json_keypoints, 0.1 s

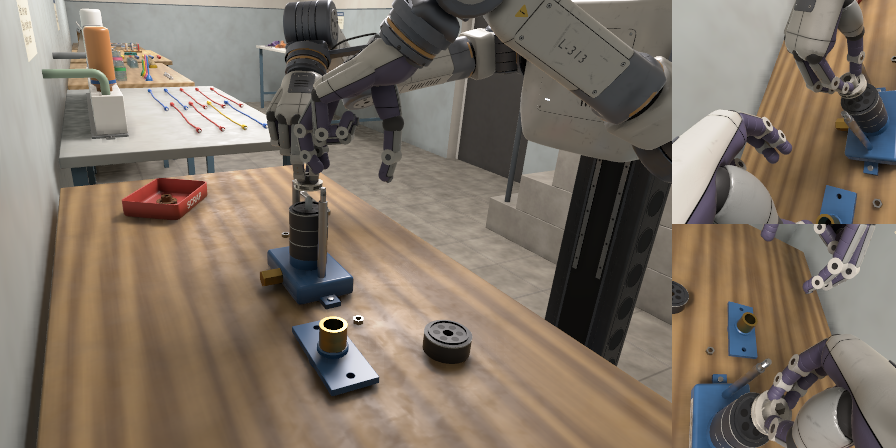R 673 -52 934, 1 2 -100, 64 77 2, 11, tips 15 33 124, 24 59 125, 5 60 125, -10 43 56, -22 42 51. L 709 104 988, 0 0 -100, -54 84 0, 63, tips 15 -8 125, 24 -86 126, 6 -86 125, -10 -40 66, -22 -39 60. Base. Camera 1021 542 1136, -51 -77 -38, -84 55 3
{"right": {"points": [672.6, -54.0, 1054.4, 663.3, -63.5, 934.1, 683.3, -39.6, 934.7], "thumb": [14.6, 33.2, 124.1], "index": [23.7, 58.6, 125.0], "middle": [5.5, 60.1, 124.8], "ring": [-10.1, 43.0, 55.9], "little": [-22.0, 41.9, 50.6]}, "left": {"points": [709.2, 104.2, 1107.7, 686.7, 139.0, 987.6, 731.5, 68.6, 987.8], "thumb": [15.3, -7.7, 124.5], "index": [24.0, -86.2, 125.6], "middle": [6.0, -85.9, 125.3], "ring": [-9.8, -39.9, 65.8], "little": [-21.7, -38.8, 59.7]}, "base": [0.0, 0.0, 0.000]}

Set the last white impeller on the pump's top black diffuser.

{"right": {"points": [672.4, -54.3, 1046.0, 666.8, -59.4, 925.8, 680.0, -43.7, 926.3], "thumb": [15.5, 48.1, 119.1], "index": [22.0, 51.3, 122.4], "middle": [5.5, 50.1, 119.8], "ring": [-10.6, 42.6, 55.6], "little": [-21.6, 41.9, 50.5]}, "left": {"points": [709.9, 109.6, 1109.1, 687.5, 144.6, 989.0, 732.2, 74.5, 989.1], "thumb": [15.5, -7.9, 124.5], "index": [24.0, -86.6, 125.2], "middle": [6.0, -86.4, 125.3], "ring": [-9.9, -39.9, 65.9], "little": [-21.6, -38.7, 59.7]}}
